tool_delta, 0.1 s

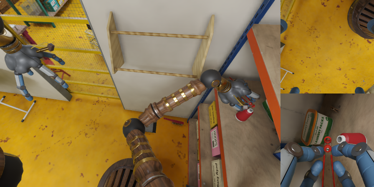R 501 654 331, 82 56 -10, -47 76 44, 28, tips 0 -20 177, 23 0 178, 1 27 177, -23 -1 177. L -477 489 394, 0 100 0, 92 0 -39, 195, tips 0 110 179, 110 0 179, 0 -110 179, -110 0 179. Camera 811, -6 86 51, 100 7 0

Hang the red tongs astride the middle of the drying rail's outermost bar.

R506489478503491484485t501505498i489494494m495496498r505501498 L500500500500500500500
